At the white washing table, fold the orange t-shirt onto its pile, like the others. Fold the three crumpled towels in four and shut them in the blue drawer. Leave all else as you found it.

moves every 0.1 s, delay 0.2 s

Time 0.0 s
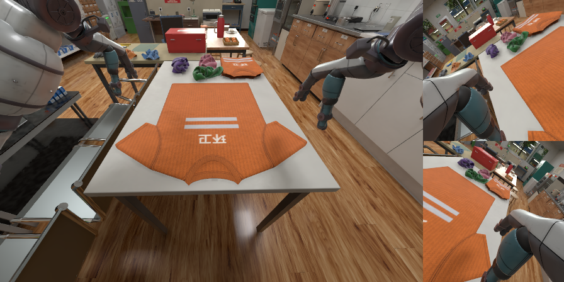C547 R573561342500600499499501600119t521486652i530630654m506630655e657563262 L416558384500600500502500400119t522514652i530370654m506370654e358570284 E499547

hold
E509498
E531494
E564488
E598481
E627475
E646471
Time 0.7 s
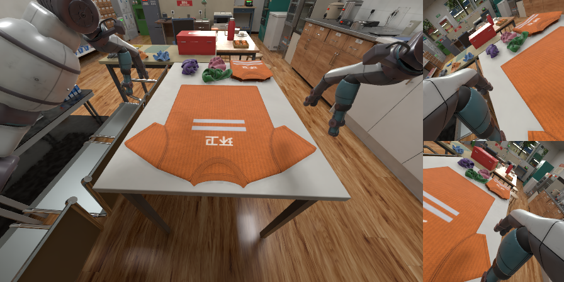C546 R584561335500600499508501600119t521486652i530630654m506630655e660564246 L431559391500600500492500400119t522514652i530370654m506370654e364570297 E505546

E651471
E643472
E622477
E590483
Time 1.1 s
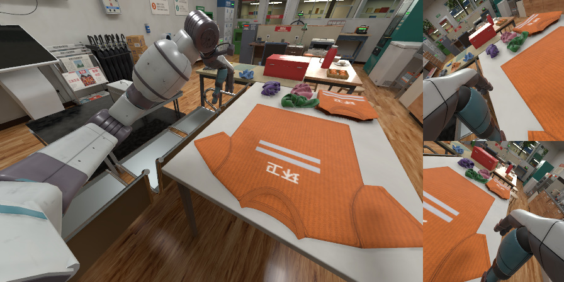C540 R625564274500600499559501581119t521486652i530630654m506630655e644566159 L524561402500600500441500419119t522514652i530370654m506370654e418572356 E536540

hold
hold
hold
hold
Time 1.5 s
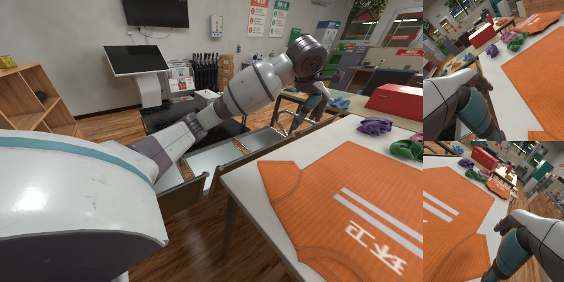C535 R632565216500600499587501548119t521486652i530630654m506630655e601567103 L595563374500600500413500451119t522514652i530370654m506370654e479574378 E561535

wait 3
E498499
E486499
E465500
E438500
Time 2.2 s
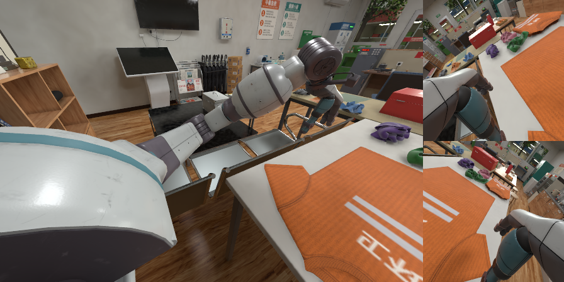C535 R632565212500600499589501546119t521486652i530630654m506630655e597568101 L599563371500600500411500454119t522514652i530370654m506370654e483574378 E563534

E410500
E383500
E360500
E341500
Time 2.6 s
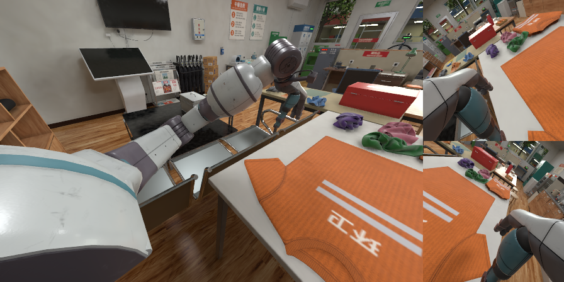C535 R633565238500600499578501562119t521486652i530630654m506630655e620568122 L569563388500600500422500437119t522514652i530370654m506370654e454574372 E552534

E327500
E319500
E316500
E319500
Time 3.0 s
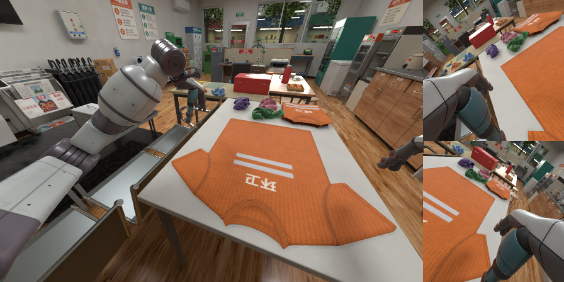C535 R603565313500600499528501596119t521486652i530630654m506630655e659568211 L465563400500600500472500404119t522514652i530370654m506370654e380574321 E517534

E328500
E342500
E361500
E384500
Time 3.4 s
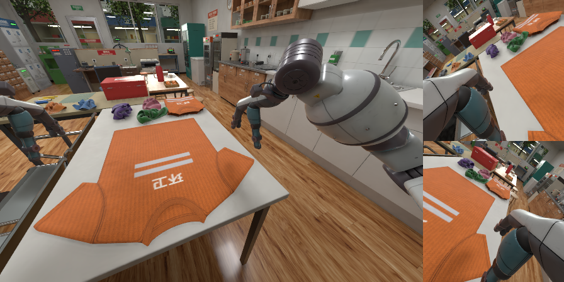C535 R517565362501600500455501589119t521486652i530630654m506630655e628568325 L357563330500600500545500411119t522514652i530370654m506370654e349574215 E474534

E412500
E442500
hold
hold
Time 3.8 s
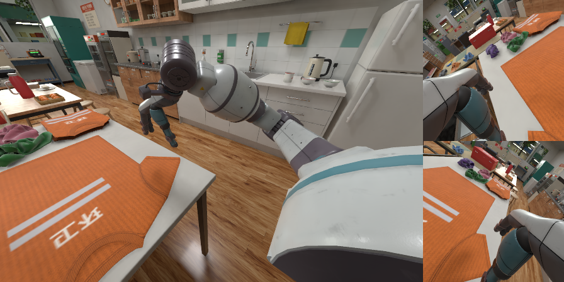C535 R448565353501600500416501555119t521486652i530630654m506630655e562568377 L325563245500600500584500446119t522514652i530370654m506370654e377574142 E443534

hold
hold
hold
hold
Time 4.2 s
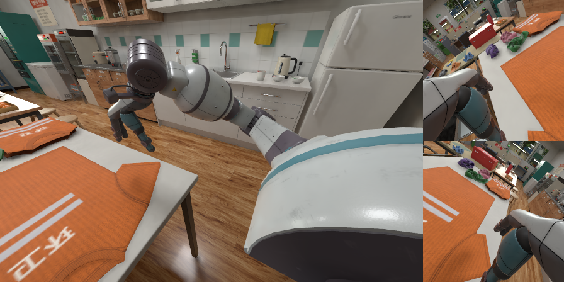C535 R435565347501600500411501545119t521486652i530630654m506630655e546568383 L325563227500600500589500455119t522514652i530370654m506370654e387574129 E437534

hold
E507499
E528496
E560492
E596487
E626483
E645480
